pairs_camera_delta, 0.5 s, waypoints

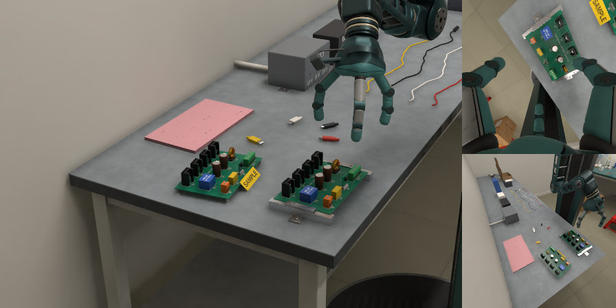R 227 -60 1370, -4 94 35, 8 -35 93, 124, tips 0 -70 152, 61 35 152, -61 35 152. Base. Camera 763, -4 -88 -47

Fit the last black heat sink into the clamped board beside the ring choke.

done
